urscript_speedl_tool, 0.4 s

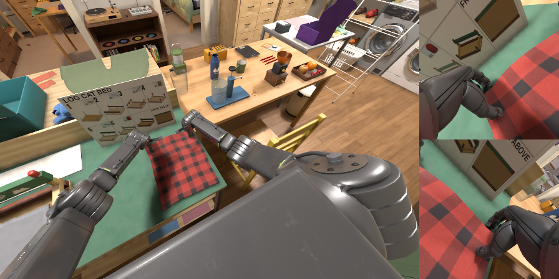R -127 681 515, 3 100 -7, -47 8 88, 48, tips 12 5 104, 18 63 105, 3 68 105, -11 63 102, -23 63 92. L -314 681 419, 3 100 -6, 47 -7 -88, 51, tips 12 -5 104, 18 -64 105, 3 -73 105, -10 -64 102, -23 -61 92. Base. Camera 1516, 0 83 56, 100 0 0

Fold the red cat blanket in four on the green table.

speedl(in_tool([0.001, 0.000, 0.002, 0.00, 0.00, 0.00]), a=5) # right
rq_move(161) # right
set_thumb([0.000, -0.011, 0.000]) # right
set_index([0.000, -0.011, 0.000]) # right
set_middle([0.000, -0.013, 0.000]) # right
set_ring([0.002, -0.016, -0.002]) # right
set_little([0.000, -0.016, 0.000]) # right
speedl(in_tool([0.000, 0.000, 0.000, 0.00, 0.00, 0.00]), a=5) # left
rq_move(110) # left
set_thumb([0.000, 0.008, 0.000]) # left
set_index([0.000, 0.011, 0.000]) # left
set_middle([0.000, 0.000, 0.000]) # left
set_ring([0.000, 0.015, 0.000]) # left
set_little([0.000, 0.014, 0.000]) # left
set_base([0.000, 0.000, 0.000])
